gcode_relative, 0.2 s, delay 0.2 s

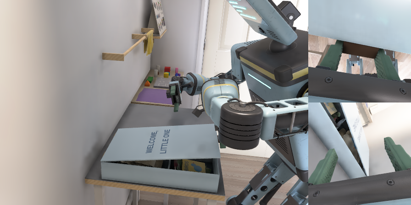R 406 -279 166, 24 97 -10, 24 4 97, 80. L 286 49 140, -19 5 -98, -26 -97 0, 50. Base. Camera 663 890 648, -13 -92 -38, -99 12 4

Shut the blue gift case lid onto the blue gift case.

T2 G91 G1 X-0.7 Y0.2 Z-4.5 A-0.2 B-0.7 C-0.4 S44.0
